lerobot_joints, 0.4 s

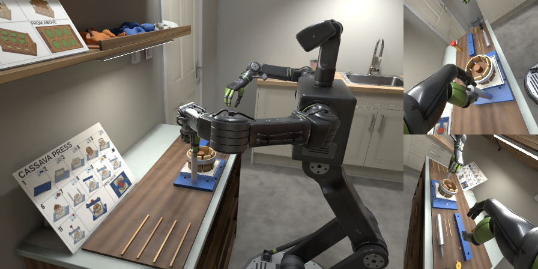R joints 117 96 -109 114 124 -56 -44, 391 -332 243, 17 22 -96, 56 78 27, 40, tips 15 19 124, 23 75 125, 7 75 125, -10 40 66, -21 40 59. L joints 102 46 -106 104 111 -47 -25, 462 101 175, -1 1 -100, -28 96 1, 16, tips 17 -29 124, 24 -58 126, 6 -62 124, -10 -43 56, -22 -42 51. Torso joints 433. Base. Camera 161 1078 699, 25 -88 -40, -96 -27 0
{"right_j1.pos": 117.2, "right_j2.pos": 95.8, "right_j3.pos": -109.0, "right_j4.pos": 114.0, "right_j5.pos": 124.3, "right_j6.pos": -56.1, "right_j7.pos": -44.0, "right_grip.pos": 42, "right_thumb_x.pos": 15.3, "right_thumb_y.pos": 19.3, "right_thumb_z.pos": 124.2, "right_index_x.pos": 23.1, "right_index_y.pos": 74.7, "right_index_z.pos": 125.3, "right_middle_x.pos": 6.6, "right_middle_y.pos": 74.6, "right_middle_z.pos": 125.4, "right_ring_x.pos": -9.8, "right_ring_y.pos": 40.1, "right_ring_z.pos": 65.9, "right_little_x.pos": -21.5, "right_little_y.pos": 39.5, "right_little_z.pos": 59.3, "left_j1.pos": 101.9, "left_j2.pos": 46.1, "left_j3.pos": -106.1, "left_j4.pos": 103.7, "left_j5.pos": 111.3, "left_j6.pos": -46.6, "left_j7.pos": -24.7, "left_grip.pos": 17, "left_thumb_x.pos": 17.5, "left_thumb_y.pos": -29.2, "left_thumb_z.pos": 124.2, "left_index_x.pos": 24.1, "left_index_y.pos": -58.5, "left_index_z.pos": 125.6, "left_middle_x.pos": 6.3, "left_middle_y.pos": -61.7, "left_middle_z.pos": 124.3, "left_ring_x.pos": -10.2, "left_ring_y.pos": -43.1, "left_ring_z.pos": 56.2, "left_little_x.pos": -21.8, "left_little_y.pos": -42.0, "left_little_z.pos": 51.1, "t1.pos": 433.2, "forward.pos": 0.0, "left.pos": 0.0, "turn_left.pos": 0.0}

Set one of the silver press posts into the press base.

{"right_j1.pos": 117.7, "right_j2.pos": 95.5, "right_j3.pos": -108.3, "right_j4.pos": 113.5, "right_j5.pos": 124.5, "right_j6.pos": -57.2, "right_j7.pos": -43.3, "right_grip.pos": 42, "right_thumb_x.pos": 15.4, "right_thumb_y.pos": 19.4, "right_thumb_z.pos": 124.3, "right_index_x.pos": 23.1, "right_index_y.pos": 75.2, "right_index_z.pos": 125.0, "right_middle_x.pos": 6.6, "right_middle_y.pos": 74.7, "right_middle_z.pos": 125.4, "right_ring_x.pos": -9.8, "right_ring_y.pos": 40.1, "right_ring_z.pos": 65.6, "right_little_x.pos": -21.2, "right_little_y.pos": 39.5, "right_little_z.pos": 58.7, "left_j1.pos": 94.2, "left_j2.pos": 35.1, "left_j3.pos": -96.2, "left_j4.pos": 81.8, "left_j5.pos": 129.6, "left_j6.pos": -76.8, "left_j7.pos": -77.2, "left_grip.pos": 1, "left_thumb_x.pos": 12.5, "left_thumb_y.pos": -43.2, "left_thumb_z.pos": 120.2, "left_index_x.pos": 23.0, "left_index_y.pos": -54.3, "left_index_z.pos": 124.1, "left_middle_x.pos": 5.8, "left_middle_y.pos": -54.2, "left_middle_z.pos": 120.8, "left_ring_x.pos": -10.6, "left_ring_y.pos": -42.7, "left_ring_z.pos": 55.6, "left_little_x.pos": -21.1, "left_little_y.pos": -41.2, "left_little_z.pos": 52.0, "t1.pos": 425.8, "forward.pos": 0.1, "left.pos": -0.1, "turn_left.pos": 0.0}
